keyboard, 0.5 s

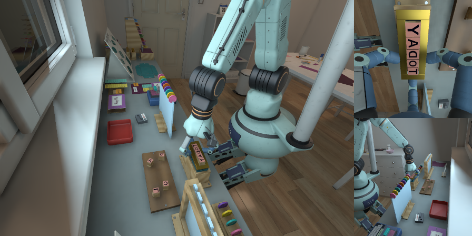R 97 434 405, 1 100 -3, -97 1 25, 43, tips 0 -31 131, 26 15 132, -25 14 132. Camera 515, 5 59 80, 100 -8 0

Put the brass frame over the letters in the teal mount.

> d1 f4 k1 x16 thumb 0 -1 0 middle 1 -1 -2
